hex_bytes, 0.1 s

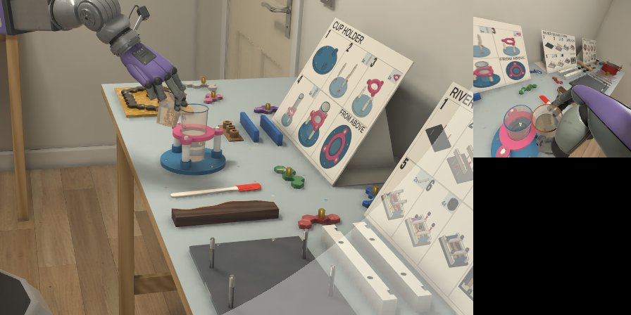R -114 502 1556, 28 92 29, 71 0 -70, 44, tips 16 15 122, 24 76 123, 7 73 123, -8 29 64, -17 31 56. Base. Camera 659, 2 37 93, 100 -4 0

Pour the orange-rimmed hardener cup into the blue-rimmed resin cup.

8237FD81180473B801AF6800800800800800800800800800800800800800800800800800800
